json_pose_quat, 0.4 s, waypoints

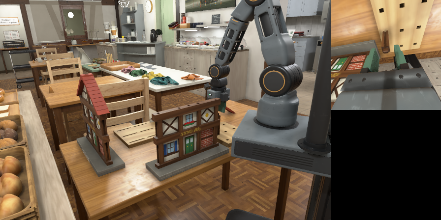R 313 -93 144, 0 0 -100, -49 -87 0, 40. Base. Camera 25 930 521, 46 -82 -33, -88 -47 -4
{"arm": {"position": [0.313, -0.093, 0.144], "rotation": [0.002, 0.967, -0.254, 0.002], "gripper": 0.040}, "base": [0.000, 0.000, 0.000]}

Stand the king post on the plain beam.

{"arm": {"position": [0.313, -0.093, 0.107], "rotation": [0.002, 0.967, -0.256, 0.002], "gripper": 0.000}}
